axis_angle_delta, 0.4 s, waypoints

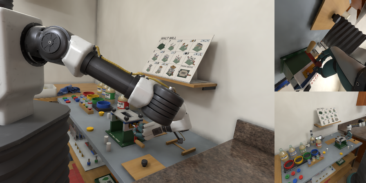R 329 -389 107, 64 76 -14, -73 54 -42, 15, tips 16 30 124, 25 60 125, 7 60 125, -10 43 56, -22 41 51. Base. Camera -455 -493 471, 96 15 -22, 18 -98 8

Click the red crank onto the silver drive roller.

position: 0.0 0.2 0.2; rotation: -0.90 0.19 -0.40 0.3; gripper: 0.0; thumb: 0.2 1.8 -0.6; index: -0.2 -1.1 -0.4; middle: -0.1 -0.9 -0.4; ring: 0.0 0.0 0.0; little: 0.0 0.0 0.0
base: 0.0 0.0 0.0
